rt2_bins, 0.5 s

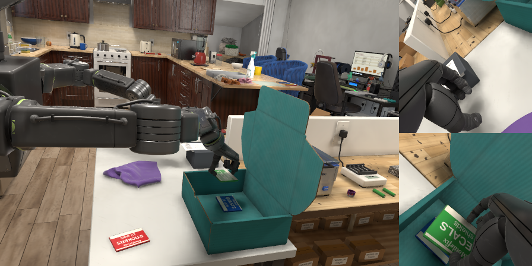R 645 21 894, 0 0 -100, 100 8 0, 33, tips 13 9 96, 13 71 98, 5 38 54, -8 35 48, -18 34 44. L 508 295 913, 2 0 -100, -100 1 -2, 30, tips 13 -18 104, 18 -61 106, 4 -61 105, -11 -61 102, -23 -63 91. Base. Camera 290 -763 1302, 30 90 -31, 95 -29 9

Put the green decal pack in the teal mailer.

0 141 127 103 127 128 121 161 128 128 128 128 128 128 128 128 128 128 128 128 128 128 128 126 131 128 128 128 128 161 128 128 128 128 128 128 128 128 128 128 128 128 128 128 128 128 128 128
